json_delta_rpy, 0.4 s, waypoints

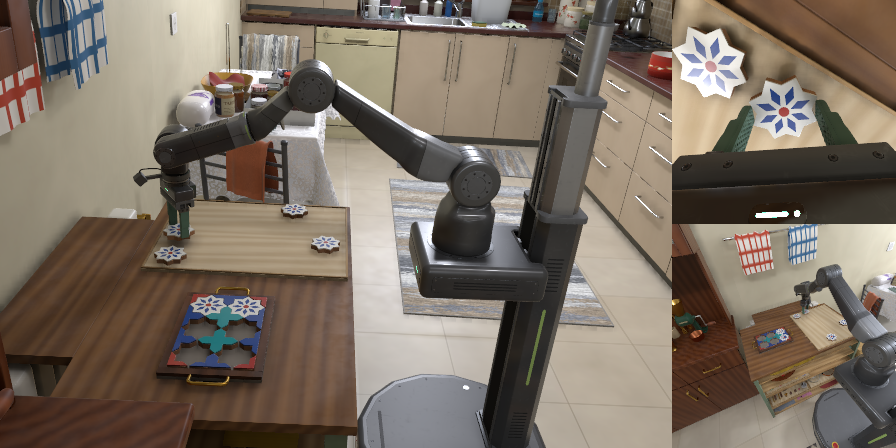R 772 -48 49, 0 0 -100, 55 -84 0, 68. Base. Camera 425 1395 787, -3 -90 -44, -100 1 5

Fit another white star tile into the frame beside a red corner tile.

{"arm": {"position": {"x": -37.3, "y": 139.2, "z": 9.5}, "rotation": {"roll": -0.3, "pitch": 0.1, "yaw": -3.2}, "grip": 0.54}}
